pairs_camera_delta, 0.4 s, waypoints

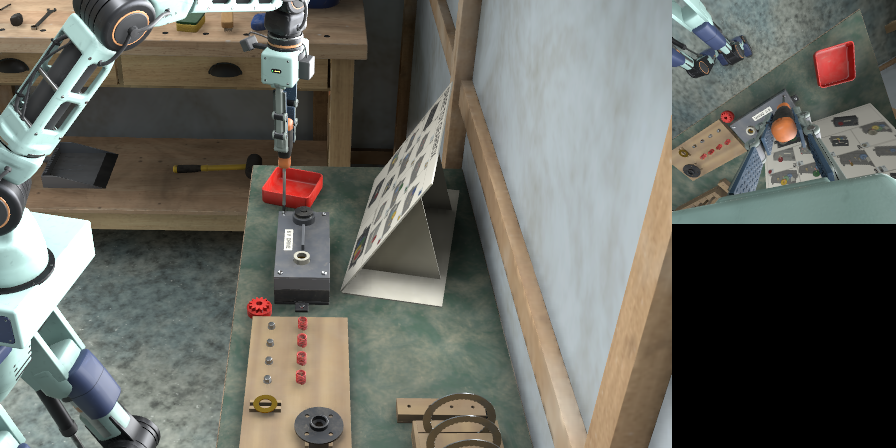R -97 -167 1692, -3 83 55, 29 -52 80, 32. Base. Camera 1051, 3 -83 -56

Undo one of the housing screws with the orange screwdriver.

position x=+0 y=+0 z=-2 rotation rx=-1.4 ry=+43.3 rz=+28.6 grip=-32 | base forward=+0 left=+0 turn_left=+0.0
